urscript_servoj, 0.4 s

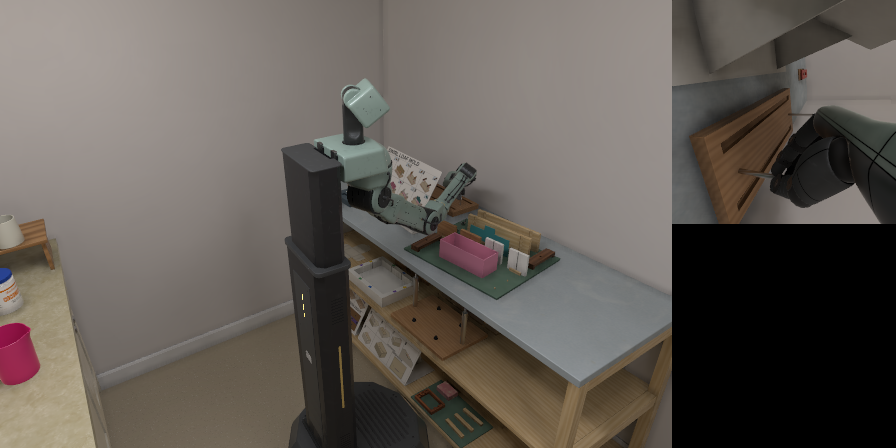R joints -22 49 62 35 -66 -100, 809 405 102, 69 19 -70, -26 97 0, 0, tips 20 45 149, 27 63 150, 5 65 150, -16 62 146. Torso joints 566. Base. Camera -642 -1238 1080, 38 80 -47, 89 -46 -5
servoj([-0.3810, 0.8527, 1.0787, 0.6173, -1.1605, -1.7511])
rq_move(255)
set_thumb([0.020, 0.045, 0.149])
set_index([0.027, 0.063, 0.150])
set_middle([0.005, 0.065, 0.150])
set_ring([-0.016, 0.062, 0.146])
set_torso([0.566])
set_base([0.000, 0.000, 0.0000])

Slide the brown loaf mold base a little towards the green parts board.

servoj([-0.3949, 0.8837, 1.0748, 0.5710, -1.2006, -1.7311])
set_thumb([0.023, 0.079, 0.135])
set_index([0.026, 0.046, 0.142])
set_middle([0.006, 0.056, 0.145])
set_ring([-0.016, 0.060, 0.146])
set_base([0.000, 0.000, 0.0001])
